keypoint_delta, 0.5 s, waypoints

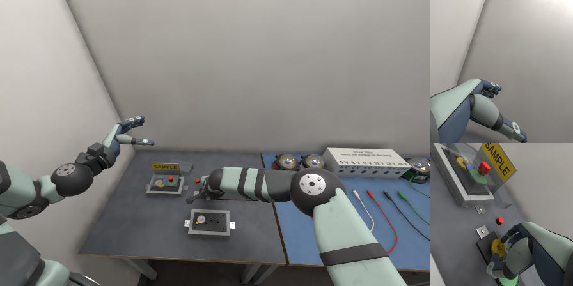R -36 614 379, -1 100 0, -23 0 97, 16, tips 14 19 90, 14 57 91, 5 37 60, -8 34 54. L -205 291 385, 81 22 55, 49 26 -83, 81, tips 13 10 103, 18 -89 104, 3 -89 105, -11 -90 102. Base. Camera 627, 0 66 75, 100 0 0

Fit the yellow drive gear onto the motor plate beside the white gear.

R501497500496501515503501486t501504499i501495499m500500496r500500497 L500500500500500500500500500
